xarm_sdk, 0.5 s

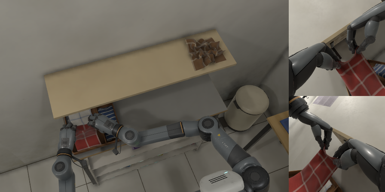R 603 309 219, 53 46 -71, 54 47 70, 0, tips 17 41 122, 24 56 124, 6 58 124, -13 52 121. L 609 396 223, 67 -23 -70, -67 22 -71, 0, tips 16 -40 125, 24 -54 126, 6 -52 127, -13 -47 121. Base. Camera 18 291 1501, 44 -19 -88, -34 -94 3
right.set_servo_cartesian([603.3, 308.6, 219.3, 135.5, 0.2, 131.0])
right.set_gripper_position(0)
right.move_thumb(17.4, 40.8, 122.1)
right.move_index(24.3, 55.6, 124.1)
right.move_middle(5.6, 57.5, 123.7)
right.move_ring(-13.0, 52.3, 121.2)
left.set_servo_cartesian([608.7, 395.7, 222.8, -134.8, -0.7, -108.6])
left.set_gripper_position(0)
left.move_thumb(15.8, -39.8, 125.2)
left.move_index(24.1, -53.8, 125.8)
left.move_middle(5.6, -52.1, 126.9)
left.move_ring(-12.6, -47.2, 121.3)
base.move(0.0, 0.0, 0.0)

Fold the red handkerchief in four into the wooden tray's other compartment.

right.set_servo_cartesian([623.9, 309.9, 196.8, 135.5, 0.2, 131.1])
right.move_thumb(19.3, 55.8, 116.1)
right.move_index(23.4, 46.5, 120.0)
right.move_middle(5.6, 53.8, 122.0)
right.move_ring(-13.6, 53.1, 121.2)
left.set_servo_cartesian([629.6, 395.7, 200.8, -134.8, -0.7, -108.5])
left.move_thumb(19.3, -66.1, 115.5)
left.move_index(23.1, -39.1, 120.0)
left.move_middle(5.6, -42.1, 121.6)
left.move_ring(-12.1, -47.2, 121.3)
